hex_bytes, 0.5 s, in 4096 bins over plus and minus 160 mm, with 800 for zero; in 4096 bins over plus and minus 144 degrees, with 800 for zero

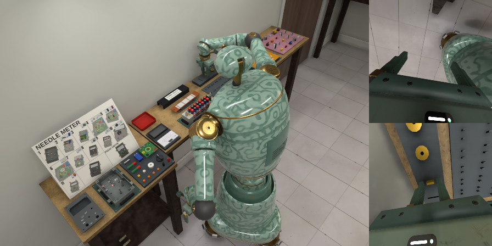R 58 1145 1558, 1 100 0, 71 -1 -71, 30. L -51 1486 757, 0 100 0, 70 0 72, 110. Base. Camera 1983, -5 71 70, 100 7 0

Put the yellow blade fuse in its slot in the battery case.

7FF803823800800800FFE800800800800800800000800800800
